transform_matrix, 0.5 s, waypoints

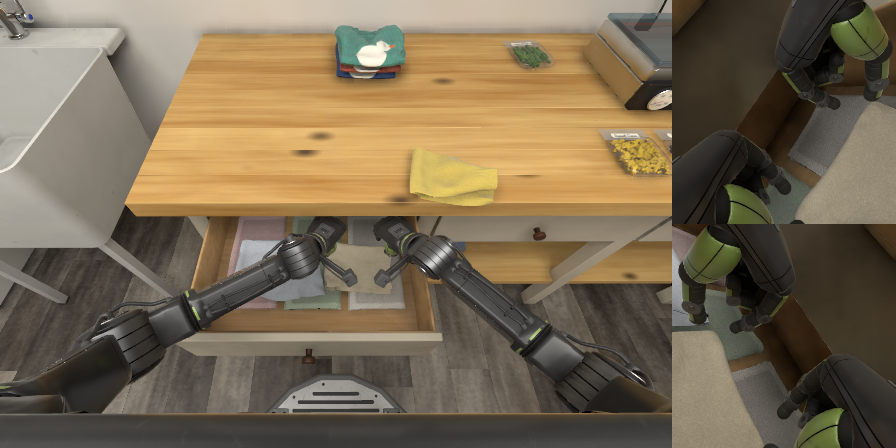R 502 -120 632, 24 0 -97, 84 50 20, 14, tips 15 27 124, 15 67 125, 7 44 74, -10 40 66, -21 39 60. L 502 6 633, 23 0 -97, -85 49 -20, 14, tips 15 -26 124, 16 -67 125, 6 -43 74, -10 -40 66, -21 -39 60. Base. Head 0 56. Camera 105 0 1327, 55 0 -83, 0 -100 0
right matrix: -0.486 0.841 0.238 0.502 0.865 0.501 -0.005 -0.120 -0.123 0.204 -0.971 0.632; gripper: 0.014; thumb: 0.015 0.027 0.124; index: 0.015 0.067 0.125; middle: 0.007 0.044 0.074; ring: -0.010 0.040 0.066; little: -0.021 0.039 0.060
left matrix: -0.472 -0.850 0.235 0.502 -0.874 0.486 0.002 0.006 -0.116 -0.204 -0.972 0.633; gripper: 0.014; thumb: 0.015 -0.026 0.124; index: 0.016 -0.067 0.125; middle: 0.006 -0.043 0.074; ring: -0.010 -0.040 0.066; little: -0.021 -0.039 0.060
base: 0.000 0.000 0.000
head: -0.001 0.977

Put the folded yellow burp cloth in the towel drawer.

right matrix: -0.497 0.864 0.083 0.409 0.866 0.499 -0.007 -0.121 -0.048 0.069 -0.997 0.702; gripper: 0.044; thumb: 0.015 0.006 0.124; index: 0.015 0.087 0.125; ring: -0.010 0.041 0.066; little: -0.021 0.039 0.059
left matrix: -0.489 -0.868 0.082 0.410 -0.872 0.490 -0.006 0.006 -0.035 -0.075 -0.997 0.703; gripper: 0.026; thumb: 0.015 -0.019 0.124; index: 0.015 -0.075 0.125; ring: -0.010 -0.040 0.065
head: 0.000 0.977
